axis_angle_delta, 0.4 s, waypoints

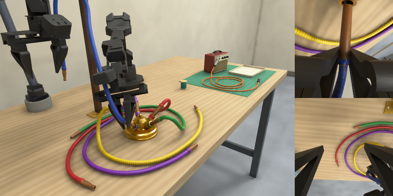R 338 -109 234, -4 -2 -100, 0 100 -2, 66. L 509 -6 82, 40 -34 -85, 87 43 24, 10. Camera 880 -372 378, -57 72 -39, 79 61 -4

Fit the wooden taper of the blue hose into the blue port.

right position: 0.0 0.0 0.0; rotation: 0.47 -0.88 0.05 0.1
left position: -0.2 0.2 -0.3; rotation: -0.96 -0.19 0.20 0.7; gripper: 0.6
